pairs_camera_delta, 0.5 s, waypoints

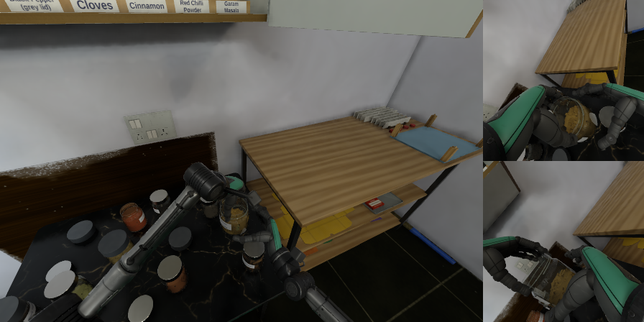R 10 185 583, -91 -25 33, 42 -57 71, 96, tips 15 -20 119, 21 110 122, 4 114 121, -13 115 117, -29 112 97. L -22 138 560, -1 79 62, -39 57 -73, 75, tips 14 -3 125, 21 -93 126, 4 -93 126, -12 -88 122, -28 -90 109. Base. Head 0 36. Camera 1404, 0 -79 -62

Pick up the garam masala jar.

R: position x=-30 y=-8 z=+11 rotation rx=-0.1 ry=+0.1 rz=-0.1 thumb thumb_x=+0 thumb_y=-1 thumb_z=+0 index index_x=+1 index_y=+4 index_z=-3 middle middle_x=+0 middle_y=+0 middle_z=+0 ring ring_x=+0 ring_y=+0 ring_z=+0 little little_x=+1 little_y=+0 little_z=+0 | L: position x=+0 y=-1 z=-1 grip=-15 thumb thumb_x=+3 thumb_y=-43 thumb_z=-7 index index_x=-1 index_y=+29 index_z=-2 middle middle_x=+0 middle_y=+15 middle_z=-2 ring ring_x=+0 ring_y=+0 ring_z=+0 | base forward=+0 left=+0 turn_left=+0.0
